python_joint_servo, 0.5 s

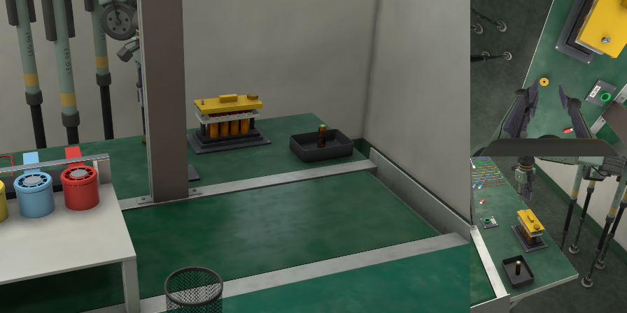R joints -39 118 83 119 62 82 12, 588 -176 113, 1 0 -100, 100 -4 1, 38. Torso joints 547. Camera 1672 -971 633, -64 63 -45, 70 72 1
arm.servo_j([-0.680, 2.068, 1.448, 2.076, 1.083, 1.437, 0.214])
arm.gripper.move(0.038)
torso.move(0.547)

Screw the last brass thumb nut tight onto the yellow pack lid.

arm.servo_j([-0.599, 1.898, 1.534, 2.146, 1.274, 1.419, -0.734])
